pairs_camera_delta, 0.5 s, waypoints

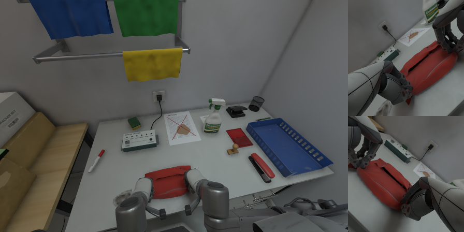R 74 332 596, 0 73 68, -33 -64 69, 0, tips 18 47 132, 25 60 135, 6 60 134, -11 56 131. L -108 353 572, 0 73 68, 6 68 -73, 0, tips 17 -42 134, 27 -52 135, 9 -53 136, -11 -52 132. Base. Head -11 43. Camera 1412, 0 -73 -68

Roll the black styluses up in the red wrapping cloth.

R: position x=+0 y=-4 z=-2 rotation rx=-0.5 ry=+0.0 rz=+0.0 thumb thumb_x=+2 thumb_y=+22 thumb_z=-10 index index_x=-3 index_y=-17 index_z=-7 middle middle_x=+0 middle_y=-9 middle_z=-4 ring ring_x=+0 ring_y=-1 ring_z=+0 | L: position x=+0 y=-4 z=-2 rotation rx=-0.1 ry=-0.7 rz=+0.0 thumb thumb_x=+3 thumb_y=-30 thumb_z=-13 index index_x=-6 index_y=+17 index_z=-8 middle middle_x=-3 middle_y=+9 middle_z=-5 ring ring_x=+0 ring_y=+0 ring_z=+0 | base forward=+0 left=+0 turn_left=+0.0
